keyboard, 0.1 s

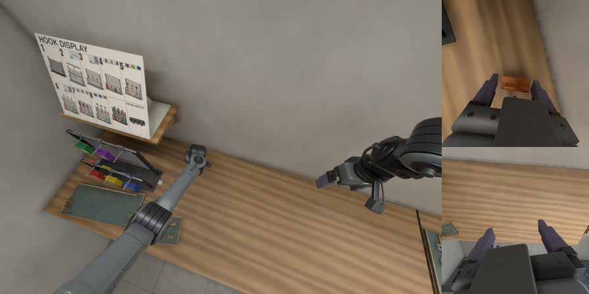R 363 520 143, 0 100 0, 100 0 -7, 94. L -169 884 403, -29 91 29, 69 0 72, 72. Head 4 62. Camera 946, 0 88 47, 100 0 0

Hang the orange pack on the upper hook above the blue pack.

L> r1 x3
